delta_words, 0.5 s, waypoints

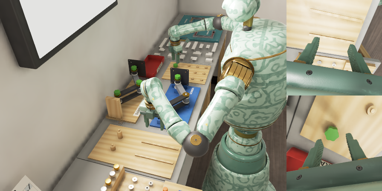R 145 959 1698, 0 100 -1, 41 -1 -91, 48. L -19 850 924, 0 100 0, 92 0 -38, 60. Base. Camera 1018, -5 59 81, 100 8 0

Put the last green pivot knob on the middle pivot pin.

R down 2 away 6 tipaway 1 ccw 1 L up 1 near 1 tipaway 0 B500500500
